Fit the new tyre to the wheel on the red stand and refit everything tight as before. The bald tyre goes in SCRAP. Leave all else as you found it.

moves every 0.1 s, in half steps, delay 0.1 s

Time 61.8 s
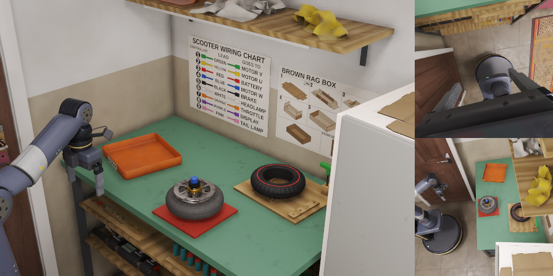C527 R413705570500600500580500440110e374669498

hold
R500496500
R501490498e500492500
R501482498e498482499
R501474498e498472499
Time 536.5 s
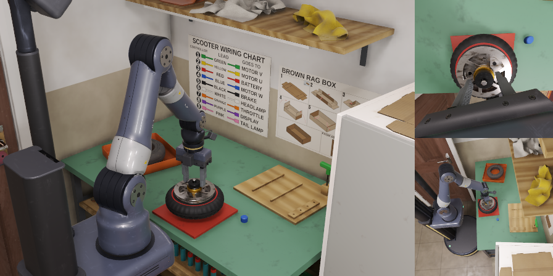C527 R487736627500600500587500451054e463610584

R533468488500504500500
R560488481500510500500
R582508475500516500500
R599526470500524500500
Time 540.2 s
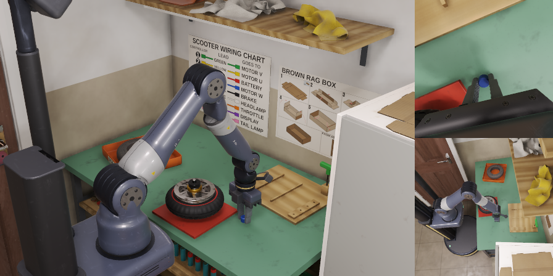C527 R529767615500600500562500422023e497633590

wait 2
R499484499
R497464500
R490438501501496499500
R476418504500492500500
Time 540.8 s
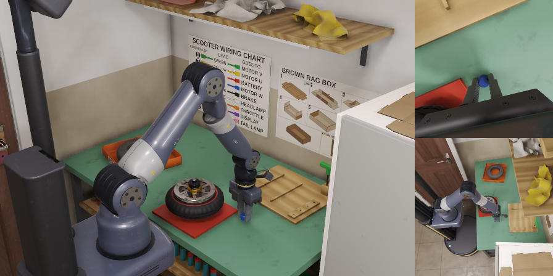C527 R528764615499600500562500422023e496631589

R450410512500484500500
R426414519500476500500
R411422523500470500500
R404432524500468500500
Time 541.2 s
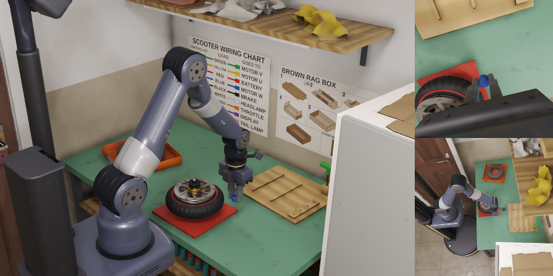C527 R519745618500600500571500430023e482617584

R404440524499472501500
R411448523499476501500
R423462522500484503500
R436476518501490501500
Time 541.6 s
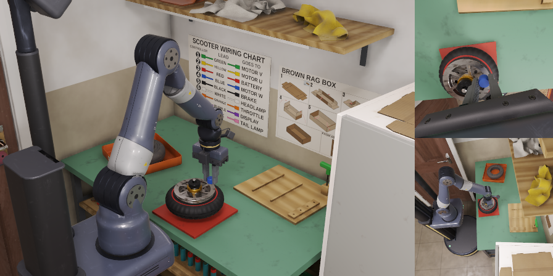C527 R499732624501600500584499446023e466608579

R450492512501494501500
R466504508501496501500
R484506504
hold
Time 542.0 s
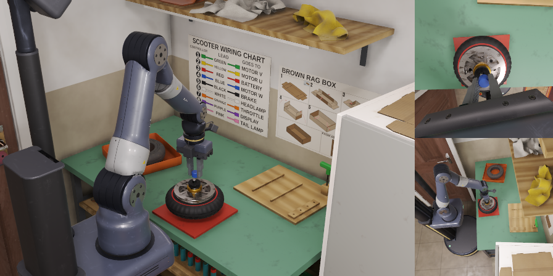C527 R487730627500600500587500451023e460607578

hold
hold
hold
R499504499
R499508499
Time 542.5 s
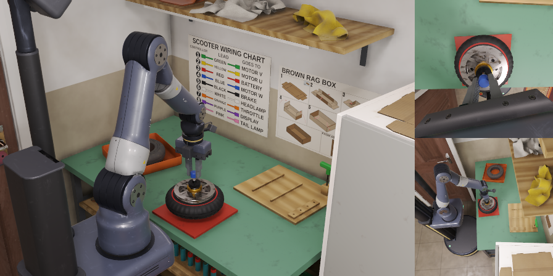C527 R487730627500600501587500451023e460607578

R500512500
R501512499
R501512499
R500510497
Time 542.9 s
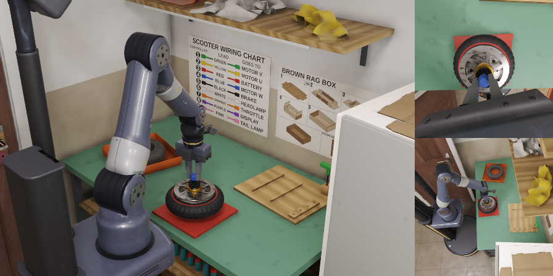C527 R487733627500600500587500451023e461608580

R499506499
hold
hold
R501500499
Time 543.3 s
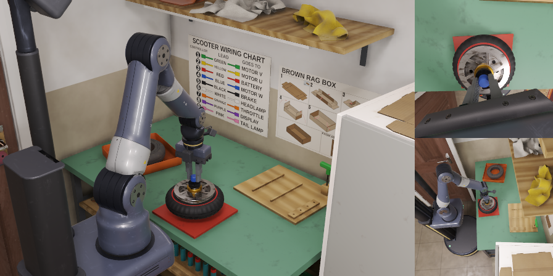C527 R487734627500600501587500451023e461608581

hold
R500498500
R497498500499500499500
hold
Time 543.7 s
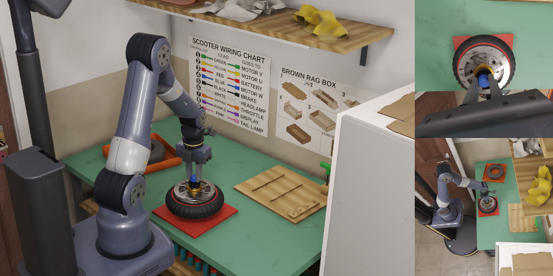C527 R487734627500600500587500451023e461608581

R497500497
hold
hold
R499500496
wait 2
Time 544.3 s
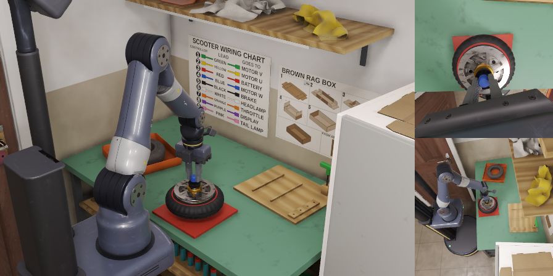C527 R487734627501600500587499451023e461608581

R499502496
R499504499
R499504499
hold
hold
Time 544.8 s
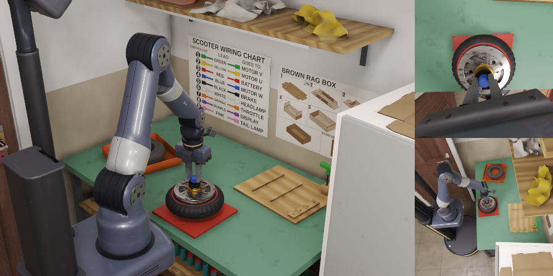C527 R487735627501600500587499451023e461608582

R499510499
R499518499
R499516499
R499514499
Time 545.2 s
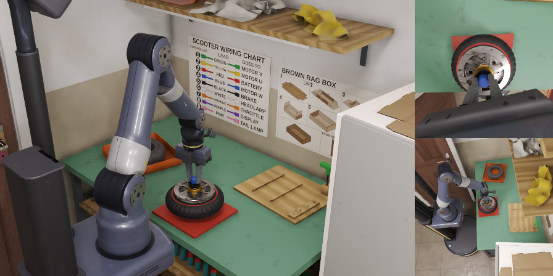C527 R487735627501600500587499451023e462609582

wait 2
R499504499
R499494499
R499492499
hold
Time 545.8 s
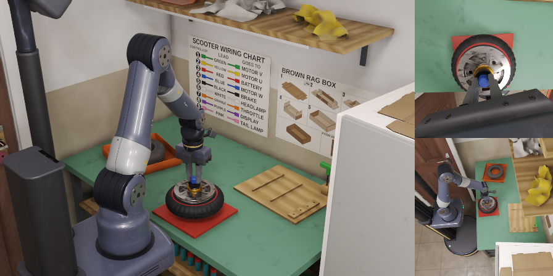C527 R487735627501600500587499451023e462609582

hold
R499496499501500501527
R499498499
R500500500500500500500
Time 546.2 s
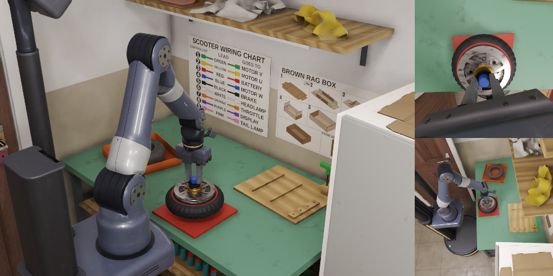C527 R487735627500600500587500451032e462609582

hold
hold
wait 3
R501500496
hold
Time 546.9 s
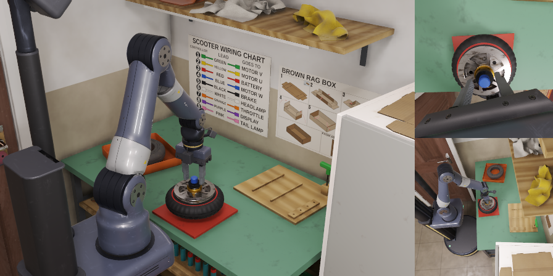C527 R487736628500600500587500451050e462609582

hold
hold
R494490494500500500530
R489480489500498500500
R476472476
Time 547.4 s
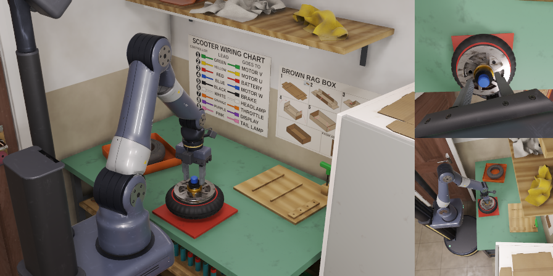C527 R487735627500600500587500451053e462608581

R466466463500496500500
R454458450500490500500
R444450443500486500500
R438448437500484500500
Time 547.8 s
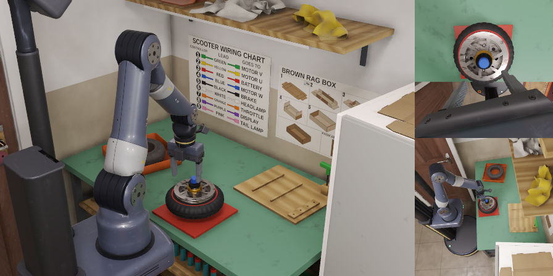C527 R480727620500600500589500455080e455603571

R437448436499484501500
R443454441499488501500
R450462449499490501500
R461474460
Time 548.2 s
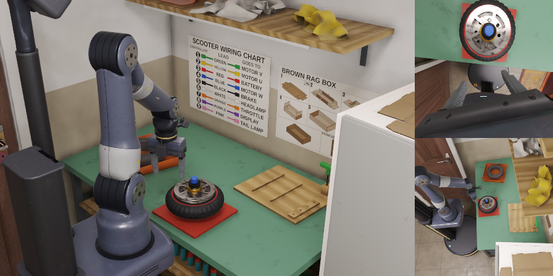C527 R467716607501600500594499465080e443599550

R473486473
R486494486
hold
hold
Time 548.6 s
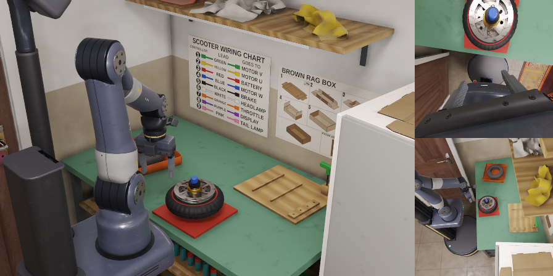C527 R460713601500600500594500467080e439599539

hold
hold
hold
hold
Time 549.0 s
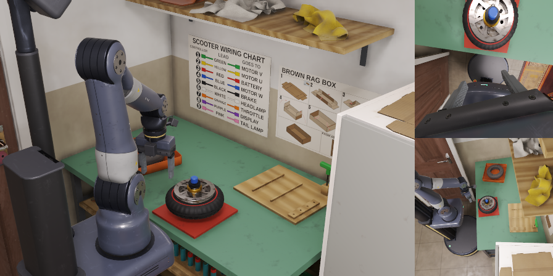C527 R460713601500600500594500467080e439599539

hold
hold
hold
hold
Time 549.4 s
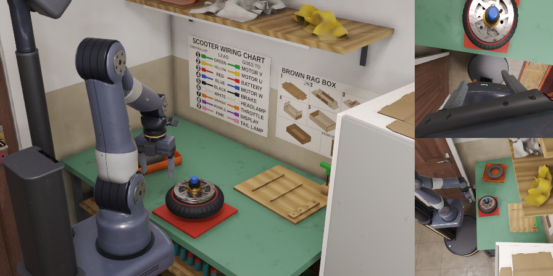C527 R460713601500600500594500467080e439599539

hold
hold
hold
hold
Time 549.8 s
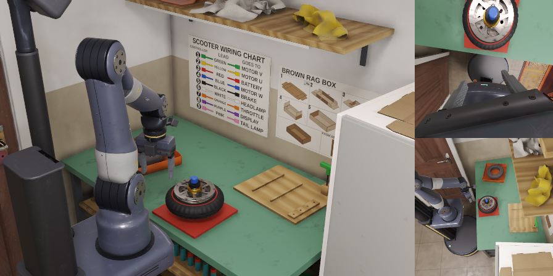C527 R460713601500600500594500467080e439599539

done
